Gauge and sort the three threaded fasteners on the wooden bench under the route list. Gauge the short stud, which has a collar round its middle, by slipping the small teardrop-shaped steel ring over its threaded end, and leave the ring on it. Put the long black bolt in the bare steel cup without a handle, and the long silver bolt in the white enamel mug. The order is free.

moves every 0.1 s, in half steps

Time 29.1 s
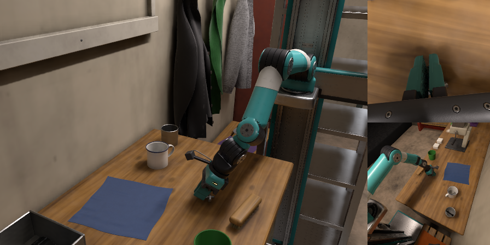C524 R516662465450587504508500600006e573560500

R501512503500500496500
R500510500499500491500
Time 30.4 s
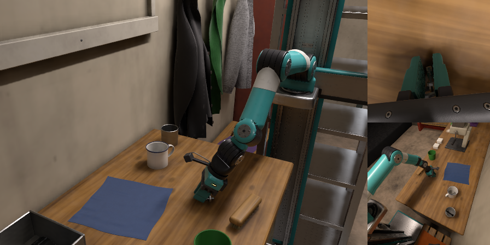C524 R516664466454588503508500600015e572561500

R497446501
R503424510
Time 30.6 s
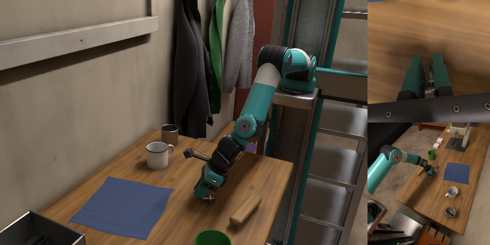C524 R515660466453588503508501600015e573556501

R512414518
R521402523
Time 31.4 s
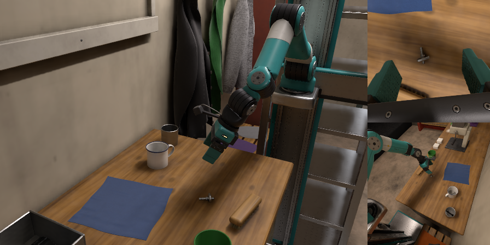C524 R522626474453588503508500600094e581528513

R504494502
R500500500
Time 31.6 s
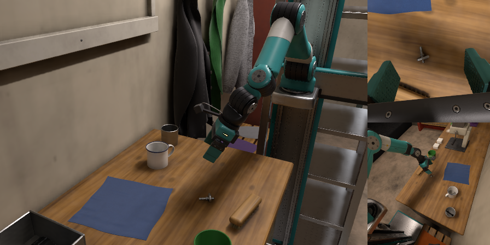C524 R523625474453588503508500600094e581527513

hold
hold
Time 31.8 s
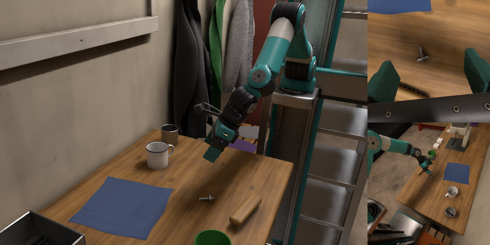C524 R522625474453588503508500600094e581527513

hold
hold
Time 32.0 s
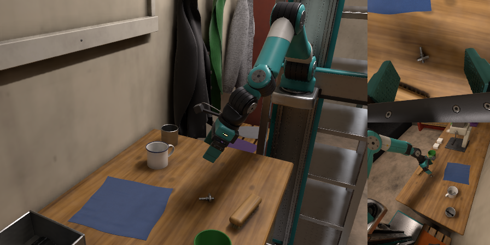C524 R522625474453588503508500600094e581527513

hold
hold
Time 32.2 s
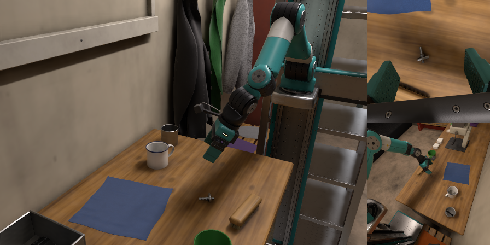C524 R522625474453588503508500600094e581527513

hold
hold
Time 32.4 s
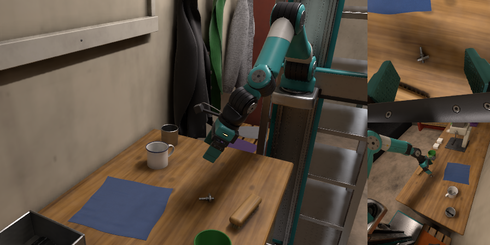C524 R522625474453588503508500600094e581527513

done
